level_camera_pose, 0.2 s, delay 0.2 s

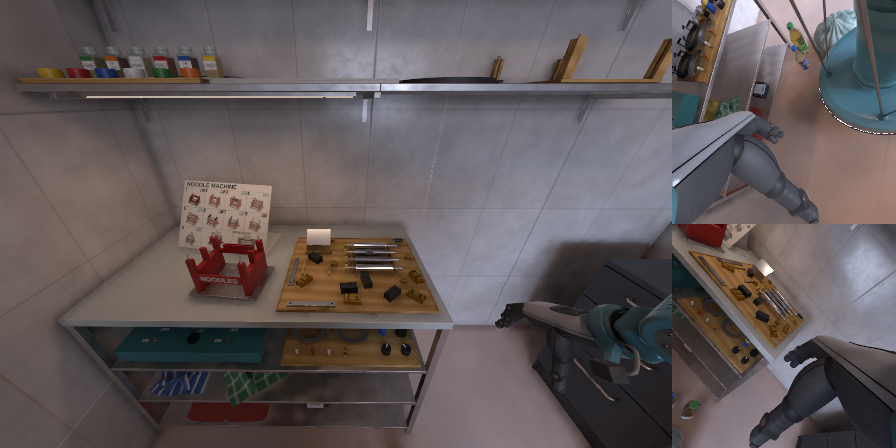R 358 408 253, 0 100 0, -14 0 99, 96, tips 15 -12 123, 21 106 124, 4 106 125. L -336 771 -44, -36 89 -29, -44 -43 -79, 96, tips 15 12 123, 21 -106 124, 4 -106 125. Base. Head 16 29. Camera 1381, 0 48 88, 100 0 0
R589602313500600500486500599096t500500500i500500500m500500500 L416693239464589471456457421096t500500500i500500500m500500500 B500500500 E500500

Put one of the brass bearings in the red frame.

B506507504
